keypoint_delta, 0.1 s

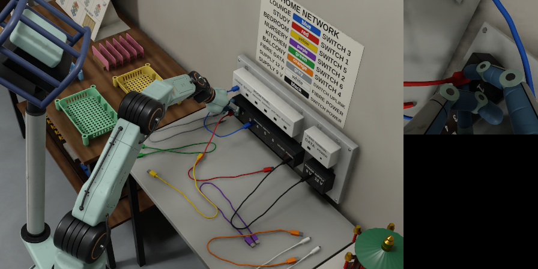R 123 1350 1510, 61 73 32, 61 -68 40, 21, tips 0 28 102, 11 -7 140, -14 -5 142. Base. Camera 1465, 0 70 72, 100 -1 0

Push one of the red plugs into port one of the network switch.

R501500499507491505488513493t500500501i479505491m523502489 B500500500
